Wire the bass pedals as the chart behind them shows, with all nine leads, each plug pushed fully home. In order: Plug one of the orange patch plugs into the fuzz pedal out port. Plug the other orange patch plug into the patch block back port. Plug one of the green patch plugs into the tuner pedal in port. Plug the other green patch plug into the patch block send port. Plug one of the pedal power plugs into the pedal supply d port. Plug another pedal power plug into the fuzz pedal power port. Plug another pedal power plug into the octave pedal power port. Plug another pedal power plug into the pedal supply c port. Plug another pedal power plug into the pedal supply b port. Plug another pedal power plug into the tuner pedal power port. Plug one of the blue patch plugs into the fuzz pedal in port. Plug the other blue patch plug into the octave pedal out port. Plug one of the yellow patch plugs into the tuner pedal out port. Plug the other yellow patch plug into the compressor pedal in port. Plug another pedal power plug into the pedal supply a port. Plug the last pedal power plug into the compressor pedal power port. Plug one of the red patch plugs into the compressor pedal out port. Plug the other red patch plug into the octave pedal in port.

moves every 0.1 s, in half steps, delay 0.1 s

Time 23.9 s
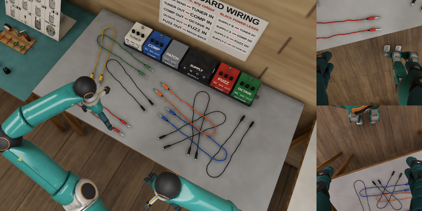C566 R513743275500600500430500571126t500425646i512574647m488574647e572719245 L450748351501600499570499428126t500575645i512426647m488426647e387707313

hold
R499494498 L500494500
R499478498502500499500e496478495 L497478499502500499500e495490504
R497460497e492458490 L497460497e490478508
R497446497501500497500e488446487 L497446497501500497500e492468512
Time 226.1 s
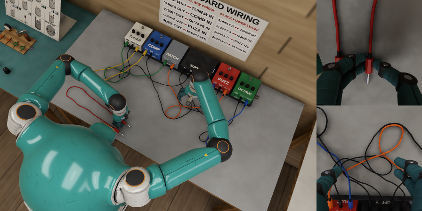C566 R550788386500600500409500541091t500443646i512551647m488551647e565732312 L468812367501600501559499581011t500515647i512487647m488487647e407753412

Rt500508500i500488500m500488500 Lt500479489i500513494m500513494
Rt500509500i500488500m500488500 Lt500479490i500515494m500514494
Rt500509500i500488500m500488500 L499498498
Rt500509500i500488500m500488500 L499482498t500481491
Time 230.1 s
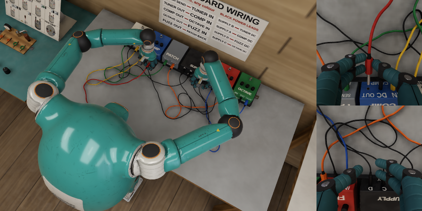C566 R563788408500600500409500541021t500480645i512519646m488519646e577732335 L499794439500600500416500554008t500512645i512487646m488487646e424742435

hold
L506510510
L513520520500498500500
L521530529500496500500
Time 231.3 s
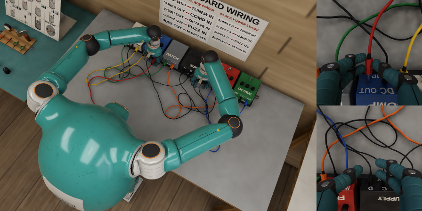C566 R563788408500600500409500541021t500480645i512519646m488519646e577732335 L506802450500600500414500551008t500512645i512487646m488487646e433744432

hold
L505500509
L510500517
L512500521
L512498525t500486494i500512495m500511496
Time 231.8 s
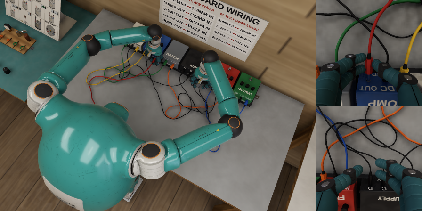C566 R563788408500600500409500541021t500480645i512519646m488519646e577732335 L507802451500600499414500551008t500512645i512487646m488487646e435743431

L513498523t500484493i500514494m500513495
L511498524t500483492i500516493m500514494
L509500520t500482491m500515493
L509500516
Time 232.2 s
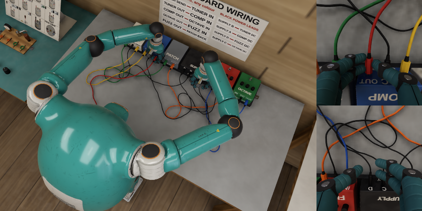C566 R563788408500600500409500541021t500480645i512519646m488519646e577732335 L508802455500600499414500551008t500512645i512487646m488487646e439742429

hold
hold
L501498506
L498498501
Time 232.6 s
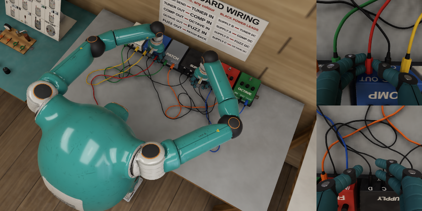C566 R563788408500600500409500541021t500480645i512519646m488519646e577732335 L509802455499600499414500551008t500512645i512487646m488488646e440742429

L498500501
hold
hold
Lt500491496i500508497m500508497
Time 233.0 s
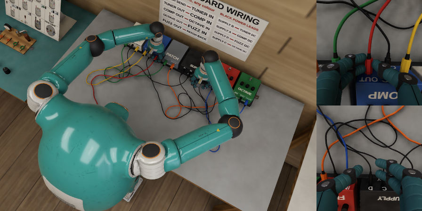C566 R563788408500600500409500541021t500480645i512519646m488519646e577732335 L509802455500600500414500551008t500512645i512487646m488487646e438742430

Lt500501500i500501500m500501500
Lt500502500i500499500m500499500
Lt500503500i500497500m500497500
Lt500503500i500496500m500496500
Lt500503500
Li500497500
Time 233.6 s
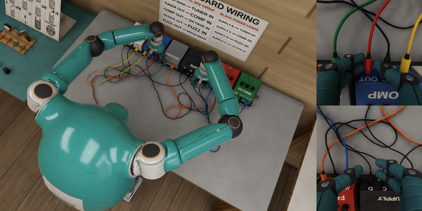C566 R563788408500600500409500541021t500480645i512519646m488519646e577732335 L509802456500600500414500551015t500516645i512484647m488484646e438742430

Lt500503500i500499500
hold
Lm500499500
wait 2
R489500497500506500500 Lt500502500
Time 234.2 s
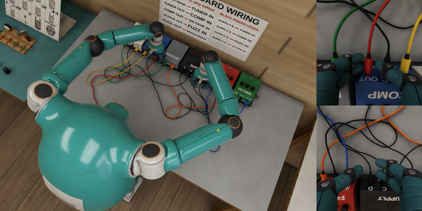C566 R563788408500600500409500541021t500480645i512519646m488519646e577732335 L509802456500600500414500551020t500519645i512482647m488482646e438742430

R471502493500518500500
R448502488500532500500 L499488498
R421504482500546500500 L499470498t500502501
R405504478500556500500 L483456503t500501501
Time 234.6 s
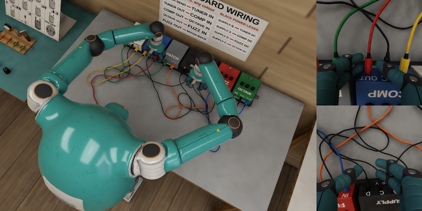C566 R555788406500600500417500556021t500480645i512519646m488519646e577733335 L509801455500600500414500551021t500520645i512482647m488481646e438741430

R398504477500560500500 L453452510t500499500
R396504478500562500500 L423466518t500499500i500499500
R395506476501562502500 L404484526
R395506476501562502500e478512535 L398498530
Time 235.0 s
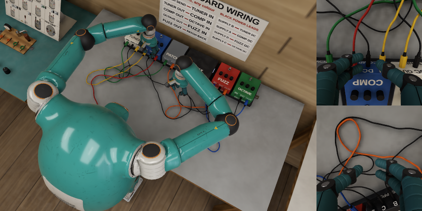C566 R533789401500600500449500586021t500480645i512519646m488519646e575736338 L497792458500600500414500551022t500520646i512481647m488481647e428738435

R397504475498562501500e473510542 L398500530
R398504477498564501500 L397500528
R396506478501564502500 L395500529
R395506476501562502500 L398500530
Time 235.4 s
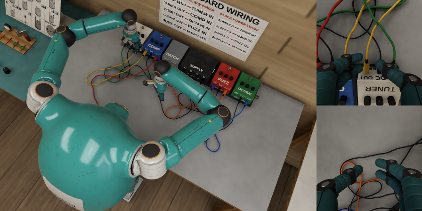C566 R511791396500600500493500600021t500480645i512519646m488519647e569739347 L475792465501600500414500551022t500520646i512481647m488481647e406739439

R396504473498562501500 L401500528501500502500
R400504476500562500500 L417500524
R401504479500560500500e438512553 L439500518
R416504481501552502500e447492548 L465502511
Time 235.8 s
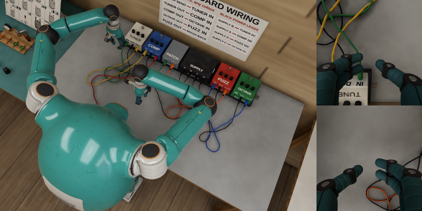C566 R489792390501600500537499593021t500480645i512519646m488519646e558743359 L455792470500600501414500551022t500520646i512481647m488481646e388737439

R438504484501538502500e460482536 L485500506
R465504490498524501500
R485498497
hold
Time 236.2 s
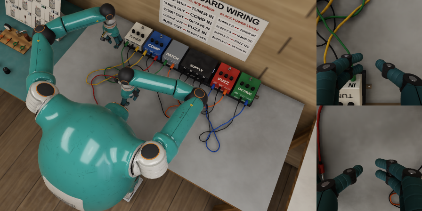C566 R477792388500600500559500581021t500480645i512519646m488519646e549741367 L452792472500600501414500551022t500520646i512481647m488481646e385737438

hold
hold
B496500500
B484500500
B468500500
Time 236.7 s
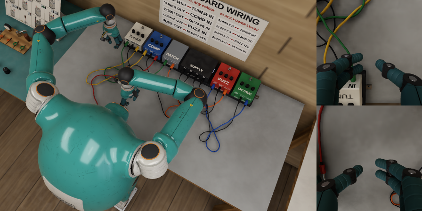C566 R477792387500600499559501581021t500480645i512519646m488519647e548742367 L452792471500600500414500551022t500520646i512481647m488481646e385737438

L495494491 B455500500
B447500500
B445500500
B451500500
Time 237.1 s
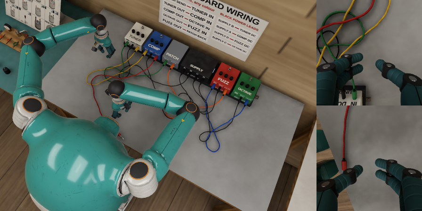C566 R467792369500600500559500581021t500480645i512519646m488519647e540742352 L442792453500600501414500551022t500520646i512481647m488481646e376737423

B462500500
B477500500
hold
hold
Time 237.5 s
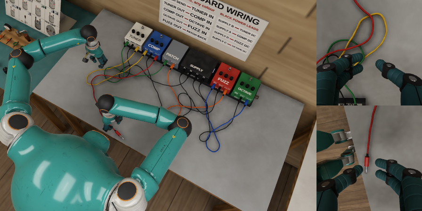C566 R459792356500600500559500581021t500480645i512519646m488519647e531742337 L434791440500600501414500551022t500520646i512481647m488481646e367737408

hold
hold
hold
hold
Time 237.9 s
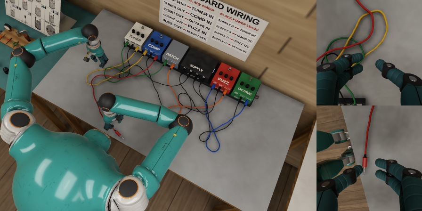C566 R460792358500600500559500581021t500480645i512519646m488519647e532742337 L435792441500600501414500551022t500520646i512481647m488481646e368737408

hold
hold
hold
hold
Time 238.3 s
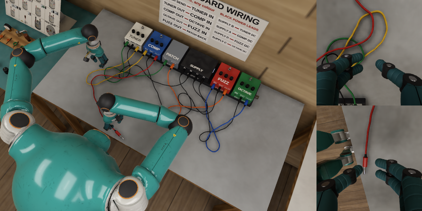C566 R460792358500600500559500581021t500480645i512519646m488519647e531742337 L435792441500600501414500551022t500520646i512481647m488481646e368737408

R501516493500506500500
R504534486500512500500
R505556481500516500500
R506568478500518500500
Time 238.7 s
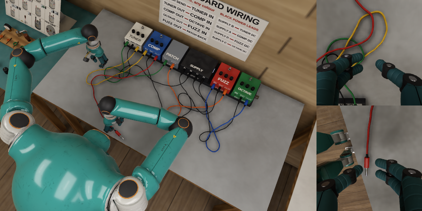C566 R460797356500600500563500577021t500480645i512519646m488519647e532744336 L435792441500600501414500551022t500520646i512481647m488481646e368737408

R505568484500514500500
R502560495
R500544500
R499526498
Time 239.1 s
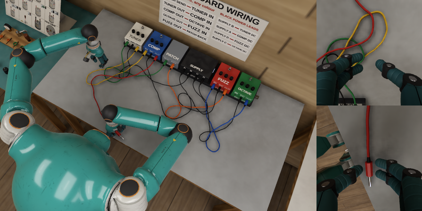C566 R461811353500600499569500572021t500480645i512519646m488519647e533753332 L435792441500600501414500551022t500520646i512481647m488481646e368737408

R500510500
R500506500
hold
hold
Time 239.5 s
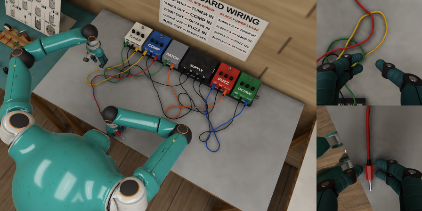C566 R461812353500600500569500572021t500480645i512519646m488519646e533754332 L435792441500600501414500551022t500520646i512481647m488481646e368737408

R500504500t500503500i500496500m500496500
R500502500t500504500
Ri500496500m500495500
Rt500504500i500496500m500495500
Rt500504500i500496500m500495500
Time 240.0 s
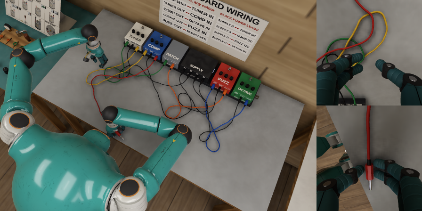C566 R461812353500600500569500572015t500483645i512515646m488515646e533755332 L435792441500600501414500551022t500520646i512481647m488481646e368737408

Rt500504500i500496500m500495500
Rt500502500i500495500m500495500
Rt500501500i500499500m500499500
Rt500508497i500495498m500495498
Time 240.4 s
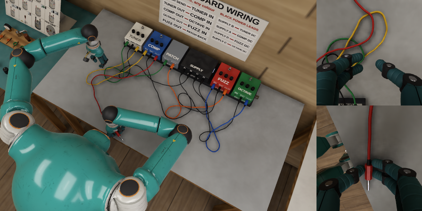C566 R461812353500600500569500572010t500484646i512512647m488512647e533754332 L435792441500600501414500551022t500520646i512481647m488481646e368737408

R500500500t500516493i500490495m500489495
R500484500t500521490i500486493m500485493
R502460499t500517492i500487495m500486494
R506432499t500513494i500490496m500489495
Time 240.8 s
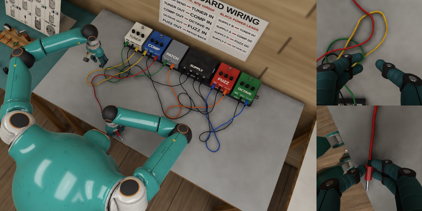C566 R461810353500600500569500572006t500487645i512511646m488511646e533754332 L435792441500600501414500551022t500520646i512481647m488481646e368737408

R514418497500496500500m500489496
R548432487500486500500
R581460477500476500500t500515493i500489495m500488495
R602484473500470500500t500517492i500487494m500486494
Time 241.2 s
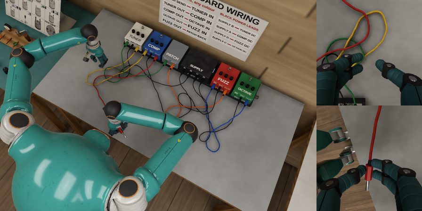C566 R468795351500600500564500577007t500487645i512511646m488511647e537745331 L435792441500600501414500551022t500520646i512481647m488481646e368737408

R606496473500468500500t500515493i500488495m500487494
R607500470497468499500t500513494i500490496m500489495e577472400
R607500470499470498500e568468396
R607500470500470500500e558466390
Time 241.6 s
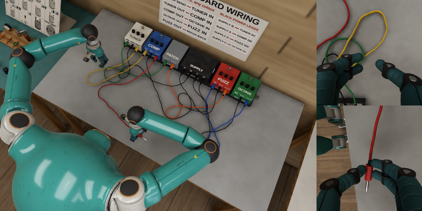C566 R491794345500600500545500589007t500487645i512511646m488511646e555740312 L435792441500600501414500551022t500520646i512481647m488481646e368737408

R607502470500466500500
R608498472499462498500
R607500470499458498500
R605500471499452498500t500515493i500489495m500488495
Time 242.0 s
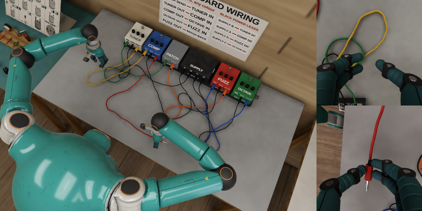C566 R514794339500600500520500598007t500487645i512511646m488511646e566733288 L435792441500600501414500551022t500520646i512481647m488481646e368737408

R608500472499444498500t500517492i500487494m500486494
R607500470499434498500t500519491i500486494m500485493
R607500470500426500500
R603500472500420500500
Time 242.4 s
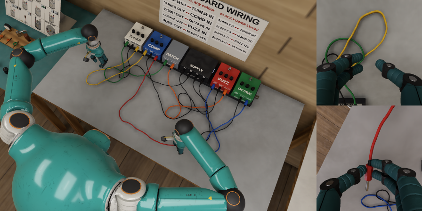C566 R537794332500600500477500597006t500487645i512511646m488511646e567724267 L435792441500600501414500551022t500520646i512481647m488481646e368737408

R602500473497416499500t500518491
R599500472497416499500
R593500473499420498500
R572500478499434498500
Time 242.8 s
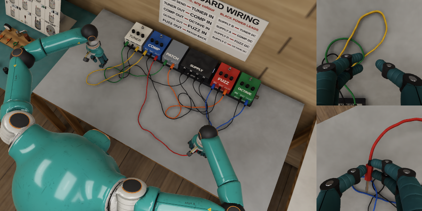C566 R558794326500600500426500567006t500487645i512511646m488511646e565718255 L435792441500600501414500551022t500520646i512481647m488481646e368737408

R551500485500452500500
R527500494500474500500t500516492i500487494m500486494
Rt500512495i500490496m500489496
R500500500
